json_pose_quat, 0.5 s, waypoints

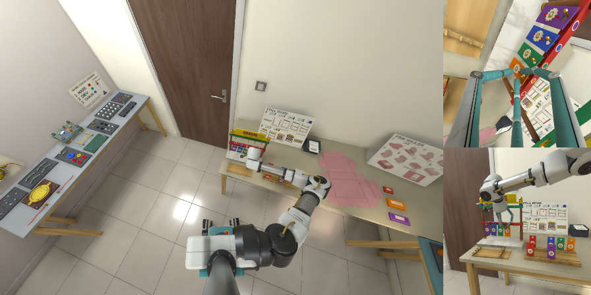R 636 -268 146, 49 -15 -86, 82 -26 51, 19, tips 0 -16 200, 14 7 200, -14 8 200. Base. Camera 47 -11 1196, 53 -1 -85, -3 -100 0
{"arm": {"position": [0.636, -0.268, 0.146], "rotation": [0.214, 0.778, 0.570, 0.157], "gripper": 0.019, "thumb": [0.000, -0.016, 0.200], "index": [0.014, 0.007, 0.200], "middle": [-0.014, 0.008, 0.200]}, "base": [0.000, 0.000, 0.000]}

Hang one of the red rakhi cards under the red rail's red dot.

{"arm": {"position": [0.645, -0.271, 0.147], "gripper": 0.018}}
